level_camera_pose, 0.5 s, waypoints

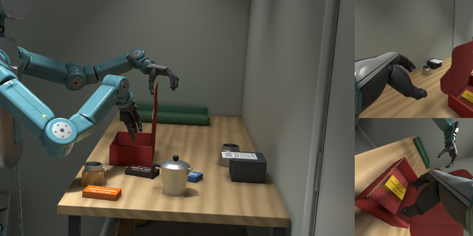R -125 439 1912, 34 94 6, 10 -9 99, 71, tips 15 4 124, 21 90 126, 4 90 126. L -41 324 2208, 12 74 -66, -91 35 23, 70, tips 15 -4 124, 21 -90 125, 4 -89 125. Base. Camera 548, 1 19 98, 100 -6 0
R469610728534594506510491599071t500500500i500500500m500500500 L490581802512574434409535523070t500500500i500500500m500500500 B500500500

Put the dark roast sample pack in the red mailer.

R471612701535594502523489597072t500499500 L490581802512574434409535523071i500501500
